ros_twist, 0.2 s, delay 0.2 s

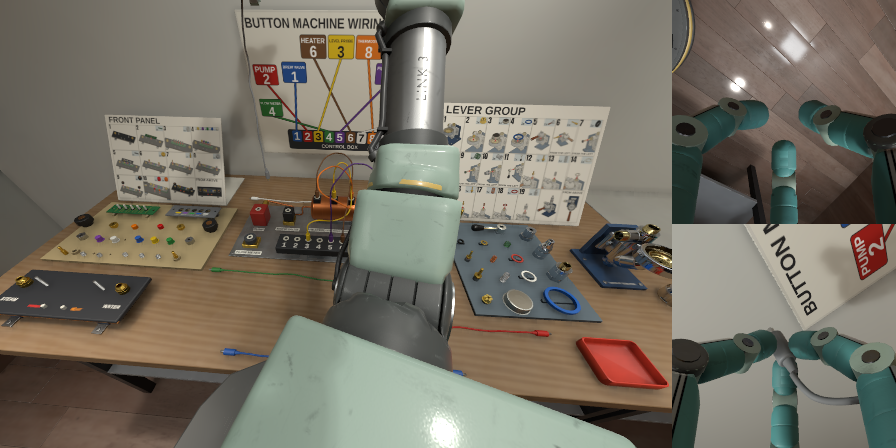R 464 -693 588, 40 -86 -31, 71 51 -48, 10, tips 0 -14 144, 10 6 145, -10 7 145. L 330 307 150, 0 30 -96, 0 96 30, 25, tips 0 20 147, 17 -10 147, -18 -10 147. Base. Head -70 42. Camera 53 -79 548, 25 -69 -68, -94 -35 0

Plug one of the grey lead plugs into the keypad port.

right_twist: {linear: {x: 0.082, y: 0.097, z: 0.174}, angular: {x: -0.25, y: -0.08, z: 0.24}}
right_gripper: {position: 0.000}
right_thumb: {thumb_x: 0.000, thumb_y: 0.000, thumb_z: 0.000}
right_index: {index_x: 0.000, index_y: 0.000, index_z: 0.000}
right_middle: {middle_x: 0.000, middle_y: 0.000, middle_z: 0.000}
left_twist: {linear: {x: 0.000, y: 0.000, z: 0.000}, angular: {x: 0.00, y: 0.00, z: 0.00}}
left_gripper: {position: 0.024}
left_thumb: {thumb_x: 0.000, thumb_y: 0.000, thumb_z: 0.000}
left_index: {index_x: 0.000, index_y: 0.000, index_z: 0.000}
left_middle: {middle_x: 0.000, middle_y: 0.000, middle_z: 0.000}
cmd_vel: {linear: {x: 0.000, y: 0.000}, angular: {z: 0.00}}
head: {pan: 0.00, tilt: 0.00}
